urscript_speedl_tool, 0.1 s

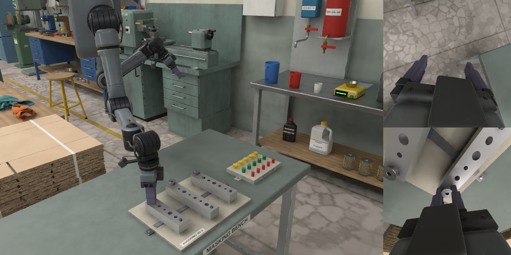R -148 644 907, 0 100 0, 2 0 -100, 24. L -88 441 1844, 54 83 16, 28 0 -96, 94. Base. Camera 1526, -1 39 92, 100 2 0

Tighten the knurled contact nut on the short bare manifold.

speedl(in_tool([-0.002, -0.004, 0.000, 0.00, 0.00, 2.26]), a=5) # right
rq_move(255) # right
speedl(in_tool([0.000, 0.000, 0.000, 0.00, 0.00, 0.00]), a=5) # left
rq_move(0) # left
set_base([0.000, 0.000, 0.00])
